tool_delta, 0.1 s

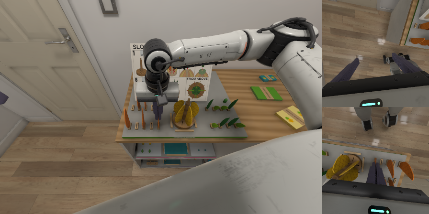R -11 398 261, 0 100 0, -100 0 -1, 2. L -452 200 162, 0 100 0, 95 0 31, 128. Base. Head -18 52. Camera 530, 0 79 61, 100 0 0

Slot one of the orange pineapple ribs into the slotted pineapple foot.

R500500474500500500498 L500500500 B500500500
